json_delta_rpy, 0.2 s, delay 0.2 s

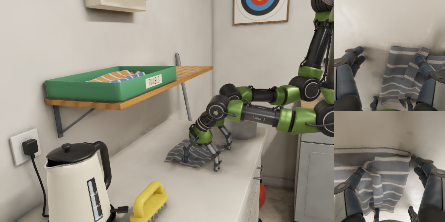R 493 59 17, -2 0 -100, -100 -2 2, 111, tips 0 -65 145, 12 63 147, -12 64 146. L 486 251 17, 0 1 -100, 99 -11 -1, 113, tips 0 67 144, 12 -63 146, -12 -63 146. Base. Camera 162 1137 482, 44 -86 -26, -89 -45 -5

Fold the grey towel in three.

{"right": {"position": {"x": 3.0, "y": 0.7, "z": 0.3}, "grip": 0.87}, "left": {"position": {"x": 2.6, "y": -0.3, "z": -0.3}, "grip": 0.83, "thumb": {"thumb_x": 0.0, "thumb_y": -2.0, "thumb_z": 0.1}}}
